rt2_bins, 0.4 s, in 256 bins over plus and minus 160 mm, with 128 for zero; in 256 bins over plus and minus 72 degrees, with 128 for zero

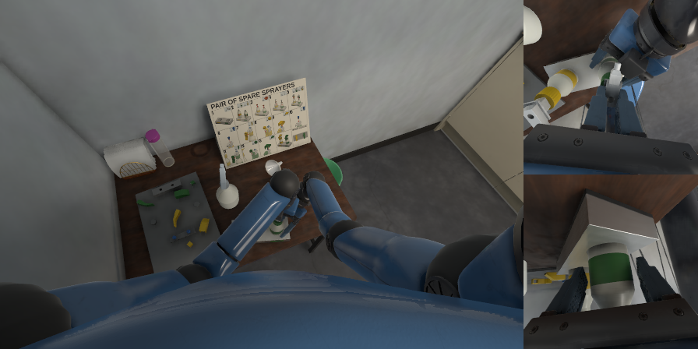R 362 -87 69, -46 62 -64, -80 -60 -1, 72. L 364 -90 191, -2 1 -100, -45 -90 0, 17. Base. Camera 95 -6 990, 47 -5 -88, -10 -100 0

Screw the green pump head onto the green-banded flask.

0 130 126 130 128 128 128 60 128 128 128 128 128 128 255 128 128 128
